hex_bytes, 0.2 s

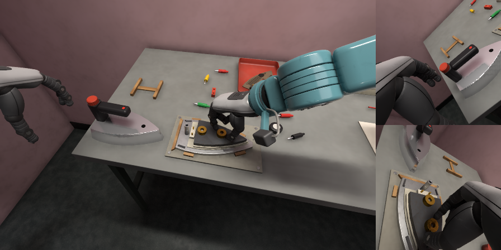R 87 351 269, 1 100 0, -69 1 73, 16, tips 15 25 124, 15 68 125, 6 43 73. L -279 266 239, 0 100 0, -19 0 -98, 84, tips 15 3 124, 24 -96 125, 7 -97 125. Base. Camera 1204, 0 77 63, 100 0 0

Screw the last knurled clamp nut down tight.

8057FB80280E7F1530D68800800800800800800800800800800800800800800800206800800800800800800800800800800800800
